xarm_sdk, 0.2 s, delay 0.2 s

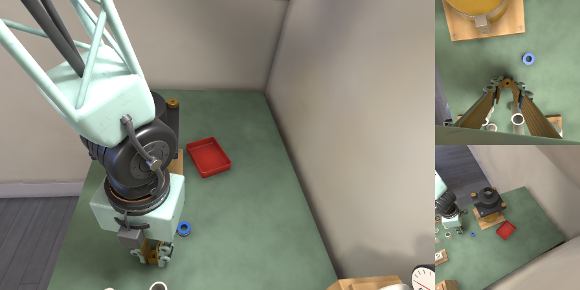R 472 -519 30, 0 0 -100, -25 -97 0, 26. Camera 250 -584 581, 70 -14 -70, -10 -99 9
arm.set_servo_cartesian([472.3, -518.6, 29.9, -179.9, 0.1, -14.5])
arm.set_gripper_position(128)

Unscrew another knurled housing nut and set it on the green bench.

arm.set_servo_cartesian([472.2, -518.3, 28.5, -179.9, 0.1, -14.5])
arm.set_gripper_position(211)
